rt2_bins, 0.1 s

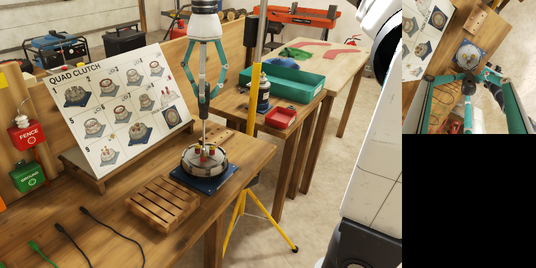R 441 -156 267, -3 4 -100, -100 0 3, 26, tips 0 -18 198, 12 13 198, -21 8 199. Base. Camera 59 414 591, 48 -69 -54, -82 -57 0

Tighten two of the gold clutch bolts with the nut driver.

0 128 128 128 127 128 117 213 128 128 128 128 128 128 128 128 128 128 128 128
